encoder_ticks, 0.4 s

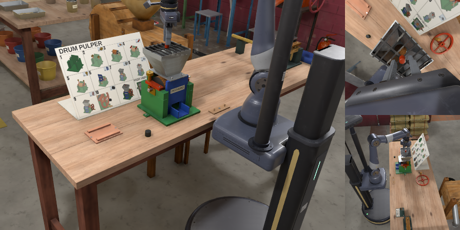R joints -26 18 75 0 87 -33, 433 185 312, 0 0 -100, 86 -51 0, 34. Torso joints 531. Base. Camera -574 1117 775, 61 -60 -51, -68 -74 6
1749,2249,2905,2048,3038,1671,34,531,0,0,2048

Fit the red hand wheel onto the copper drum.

1831,2269,2811,2072,3110,1553,34,531,0,0,2048
